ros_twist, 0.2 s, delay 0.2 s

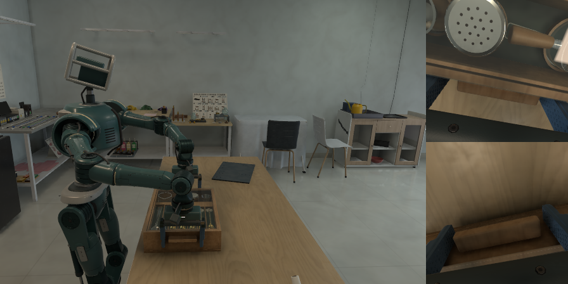R 505 -530 1014, -1 3 -100, -100 -8 1, 110. L 478 -159 1019, 1 -4 -100, -100 -8 0, 110. Base. Camera 601 -1397 1577, -1 97 -25, 100 1 2

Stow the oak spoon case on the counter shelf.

right_twist: {linear: {x: 0.000, y: 0.000, z: 0.000}, angular: {x: 0.00, y: 0.00, z: 0.00}}
right_gripper: {position: 0.075}
left_twist: {linear: {x: 0.000, y: 0.000, z: 0.000}, angular: {x: 0.00, y: 0.00, z: -0.02}}
left_gripper: {position: 0.075}
cmd_vel: {linear: {x: 0.000, y: 0.000}, angular: {z: 0.00}}
